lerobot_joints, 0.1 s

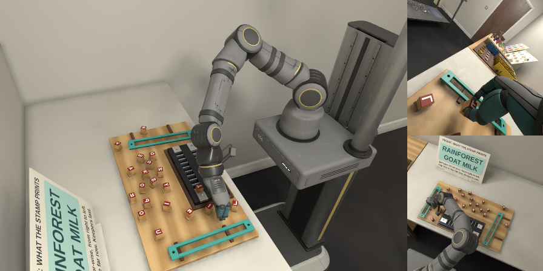R joints 36 56 64 104 -23 34 -59, 457 201 62, 1 0 -100, 10 100 0, 5, tips 12 27 104, 13 52 105, 5 37 55. Torso joints 581. Base. Camera 732 646 754, -34 -70 -63, -92 40 5
{"j1.pos": 35.9, "j2.pos": 56.3, "j3.pos": 63.9, "j4.pos": 103.5, "j5.pos": -22.9, "j6.pos": 33.8, "j7.pos": -58.6, "grip.pos": 6, "thumb_x.pos": 12.5, "thumb_y.pos": 26.6, "thumb_z.pos": 103.8, "index_x.pos": 13.2, "index_y.pos": 52.0, "index_z.pos": 104.7, "middle_x.pos": 5.1, "middle_y.pos": 36.6, "middle_z.pos": 54.8, "t1.pos": 580.9, "forward.pos": 0.0, "left.pos": 0.0, "turn_left.pos": 0.0}

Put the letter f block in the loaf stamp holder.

{"j1.pos": 38.6, "j2.pos": 57.5, "j3.pos": 68.5, "j4.pos": 98.8, "j5.pos": -22.2, "j6.pos": 46.4, "j7.pos": -66.1, "grip.pos": 0, "thumb_x.pos": 13.7, "thumb_y.pos": 39.3, "thumb_z.pos": 99.8, "index_x.pos": 14.3, "index_y.pos": 41.8, "index_z.pos": 101.5, "middle_x.pos": 5.1, "middle_y.pos": 37.6, "middle_z.pos": 53.1, "t1.pos": 580.8, "forward.pos": 0.0, "left.pos": 0.1, "turn_left.pos": 0.0}
